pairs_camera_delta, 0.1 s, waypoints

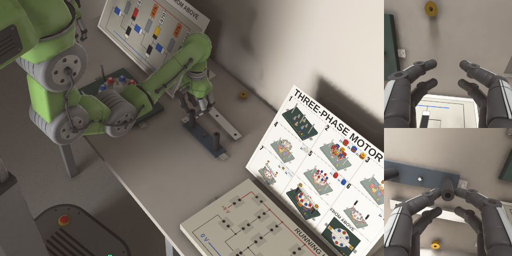R 13 -60 1582, -1 66 75, -77 -49 42, 20, tips 18 -17 147, 18 18 147, -18 18 147, -18 -19 147. L -416 -320 1752, 0 66 75, -69 -55 47, 36, tips 18 26 147, 18 -26 147, -18 -26 147, -18 26 147. Base. Camera 2005, 0 -66 -75

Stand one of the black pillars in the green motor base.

R: position x=+0 y=+0 z=+0 rotation rx=+0.0 ry=-0.3 rz=-0.2 grip=-5 thumb thumb_x=+0 thumb_y=+3 thumb_z=+0 index index_x=+0 index_y=-2 index_z=+0 middle middle_x=+0 middle_y=-2 middle_z=+0 ring ring_x=+0 ring_y=+2 ring_z=+0 | L: position x=+0 y=+0 z=+0 rotation rx=+0.1 ry=+0.1 rz=-0.1 index index_x=+0 index_y=+0 index_z=+0 middle middle_x=+0 middle_y=+0 middle_z=+0 ring ring_x=+0 ring_y=+0 ring_z=+0 | base forward=+0 left=+0 turn_left=+0.0
